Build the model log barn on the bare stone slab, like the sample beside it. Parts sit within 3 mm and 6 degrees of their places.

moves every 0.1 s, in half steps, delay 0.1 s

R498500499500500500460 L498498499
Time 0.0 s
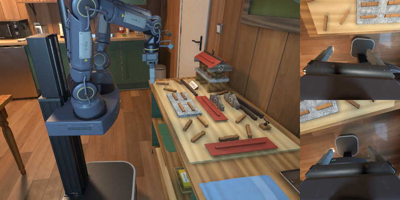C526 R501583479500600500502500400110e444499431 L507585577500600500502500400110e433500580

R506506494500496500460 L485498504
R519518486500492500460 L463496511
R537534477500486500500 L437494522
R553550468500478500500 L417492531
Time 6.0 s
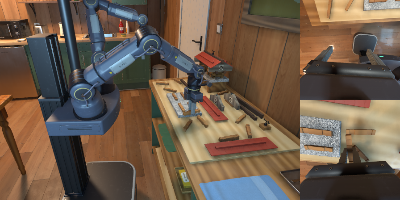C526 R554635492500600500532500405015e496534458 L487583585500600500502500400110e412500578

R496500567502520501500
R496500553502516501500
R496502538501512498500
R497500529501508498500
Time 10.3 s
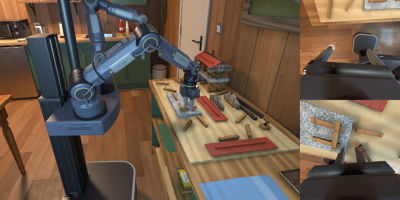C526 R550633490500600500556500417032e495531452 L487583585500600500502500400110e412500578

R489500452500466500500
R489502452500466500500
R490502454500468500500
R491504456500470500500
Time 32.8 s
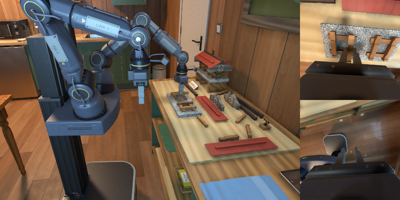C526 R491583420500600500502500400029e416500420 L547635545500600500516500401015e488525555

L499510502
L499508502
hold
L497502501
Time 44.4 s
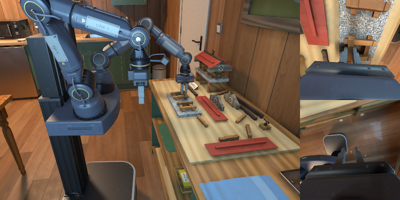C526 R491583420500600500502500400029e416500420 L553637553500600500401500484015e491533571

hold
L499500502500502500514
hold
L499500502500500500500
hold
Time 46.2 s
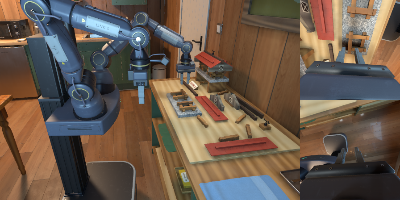C526 R491583420500600500502500400029e416500420 L553620553500600500401500484029e486526571

hold
B501499503
B504497512
B508493525
B512490538
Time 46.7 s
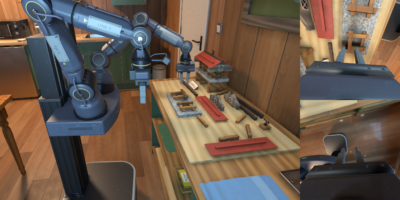C526 R495583421500600500506500400029e421500419 L553620557500600500402500481029e485526572

B516486550
B520484559
B523482567
B525481573
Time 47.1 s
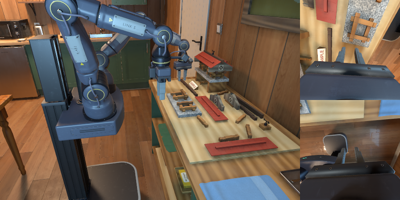C526 R515583431500600500522500403029e442500417 L550620574500600500406500465029e480526578

B526480578
B527480579
B526481576
B524481573
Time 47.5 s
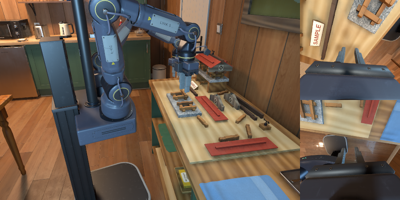C526 R540584449500600500544500410029e472500418 L542620596500600500417500445029e472526584

B523482570
B520484560
B517487550
B512490538
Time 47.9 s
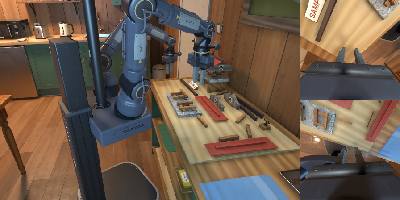C526 R556584467500600500559500420029e495500425 L531620612500600500428500430029e465526588

B507494525
B503497512
hold
hold
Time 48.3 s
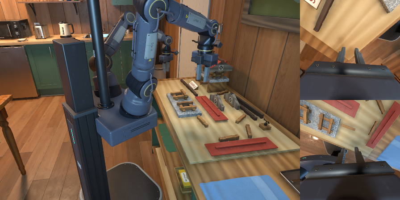C526 R559583472500600500563500422029e500500427 L527620616500600500431500427029e462525589

hold
hold
L513502499498494496503
L527506499493486493500
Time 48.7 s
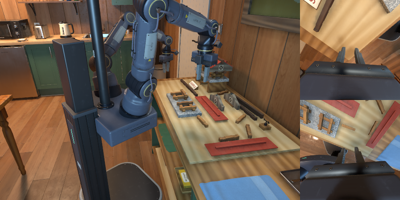C526 R559583472500600500563500422029e500500427 L528620616501600499433500426029e463526589

L546510497489478488500
L560514497488474482500
L567516497487470479500
L569516498487468477500
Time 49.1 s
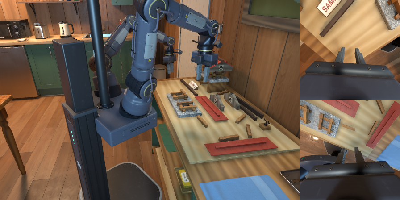C526 R559583472500600500563500422029e500500427 L540623615513599492447500415032e467532591

L568514500488468478500
L569514501490468476500
L567514501491470477500
L567514501492470476500
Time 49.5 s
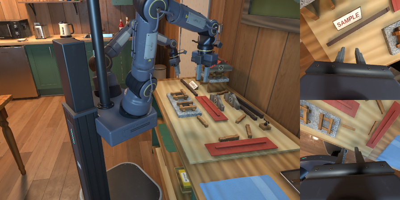C526 R559583472500600500563500422029e500500427 L555627616531595489468500405032e471539593

L569514501493470474500
L568512503495470475500
L567512504497470476500
L567512504498468474500
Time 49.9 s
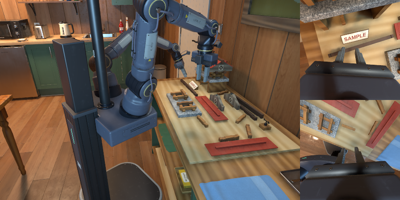C526 R559583472500600500563500422029e500500427 L570630616548587494489500401032e476544593

L567512504500468476500
L563512504501472477500
L560514504503474478500
L553514507503474478500
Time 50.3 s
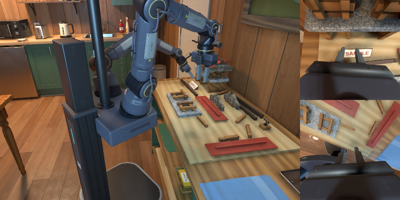C526 R559583472500600500563500422029e500500427 L584633618562578507511500401032e482550590

L538514504504480483500
L525514502502486489500
L512512501
L503508502501498498500
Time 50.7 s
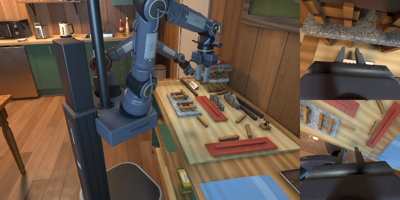C526 R559584472500600500563500422029e500500427 L590636618567572515521500402032e487553587

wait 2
L497498498
hold
L498500499
L506506502500502500500
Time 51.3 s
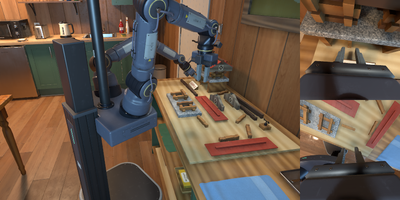C526 R559583472500600500563500422029e500500427 L590637618568572515521500402032e487554587

L514516505
L520524506500502500500
L523526506
L521522505
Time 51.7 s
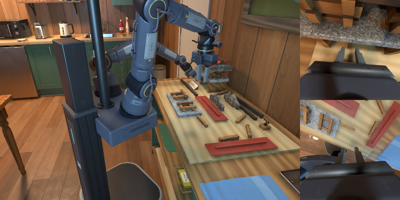C526 R559584472500600500563500422029e500500427 L594641619568572514520500402032e490562586

L517518504
L509510501
hold
hold
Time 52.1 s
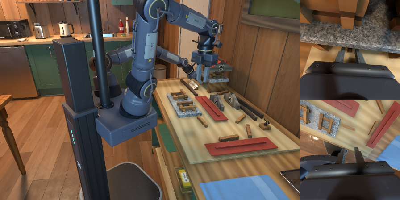C526 R559584472500600500563500422029e500500427 L597645620568572514520500402032e492567585

L497496501501500498468
hold
L497498501
hold
